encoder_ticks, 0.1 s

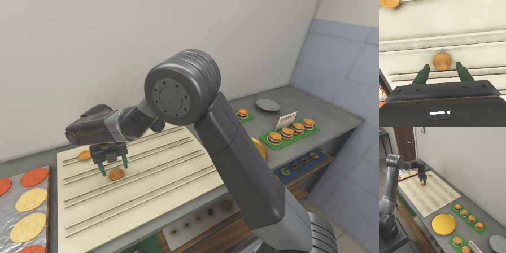R joints -37 50 66 0 65 37, 579 313 47, 0 0 -100, 0 -100 0, 67. Torso joints 411. Base. Camera 44 319 601, 69 -41 -60, -49 -87 3
1623,2611,2794,2045,2784,2474,67,411,0,0,2048

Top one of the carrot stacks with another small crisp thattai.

1623,2619,2795,2045,2776,2474,64,411,0,0,2048
